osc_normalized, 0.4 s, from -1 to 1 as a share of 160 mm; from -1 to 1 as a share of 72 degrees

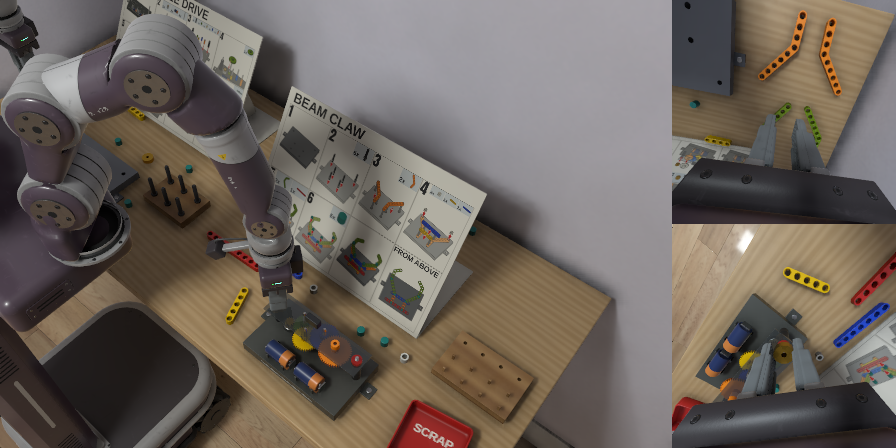R 224 -426 98, -1 1 -100, 64 77 0, 25. L 287 372 137, 0 0 -100, -1 100 0, 23. Base. Camera -176 -881 1029, 49 40 -78, 64 -77 0

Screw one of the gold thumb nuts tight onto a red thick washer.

[0.000, 0.000, 0.000, -0.004, 0.002, -0.663, 0.99, 0.000, 0.000, 0.000, 0.000, 0.000, 0.000, 0.51, 0.000, 0.000, 0.000]
